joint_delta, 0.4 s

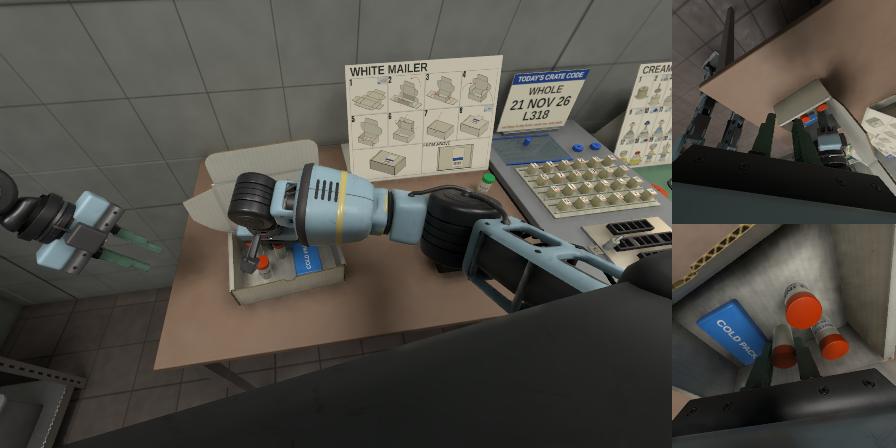R joints 83 5 -79 78 47 -90 85, 528 12 843, 25 -7 -97, 26 96 0, 29. L joints 65 47 -38 99 90 -92 -99, 484 230 953, -5 -52 -85, 67 -65 35, 24. Torso joints 459. Base. Head -15 52. Camera 153 -20 1369, 60 -16 -79, -26 -97 0

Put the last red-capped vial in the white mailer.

R498502499502499502500510 B500500500
